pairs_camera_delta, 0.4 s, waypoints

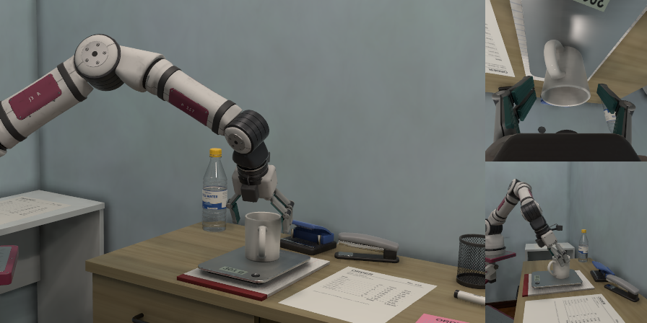R 42 132 1668, 13 77 62, -95 -8 31, 105. Camera 1291, 2 -98 -17

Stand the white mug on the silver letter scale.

position x=-6 y=-67 z=-35 rotation rx=-0.1 ry=-0.1 rz=-0.1 grip=+15
